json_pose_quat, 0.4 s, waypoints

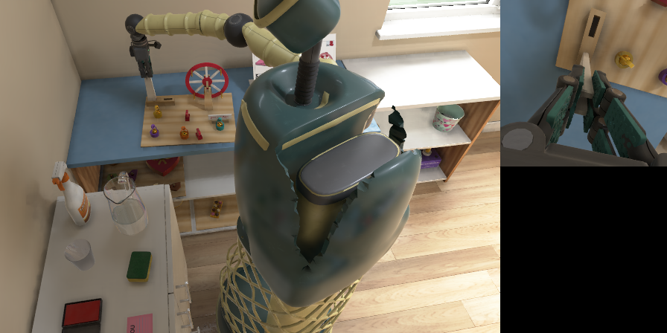R 991 70 194, 0 -1 -100, -89 46 0, 11. Base. Camera -452 505 1230, 53 -38 -76, -56 -83 3
{"arm": {"position": [0.991, 0.070, 0.194], "rotation": [0.002, 0.517, -0.856, 0.003], "gripper": 0.011}, "base": [0.000, 0.000, 0.000]}

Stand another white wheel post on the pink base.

{"arm": {"position": [0.988, 0.066, 0.219], "gripper": 0.000}}
